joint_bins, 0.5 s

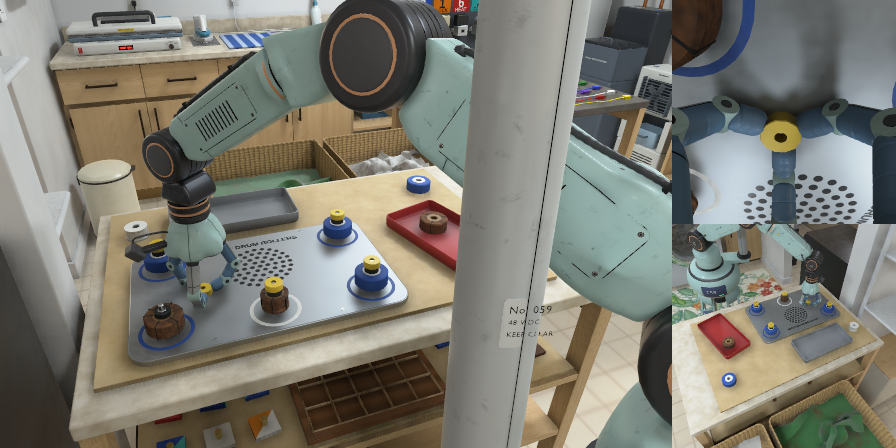R joints -54 49 69 -10 57 57, 341 513 19, 0 0 -100, 100 4 0, 21, tips 0 -22 131, 15 9 132, -14 8 132. Torso joints 225. Base. Camera -303 317 524, 86 -3 -50, -4 -100 0

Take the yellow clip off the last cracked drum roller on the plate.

128 128 128 128 128 128 54 128 115 133 144 138 137 113 134 135 128 128 128 128
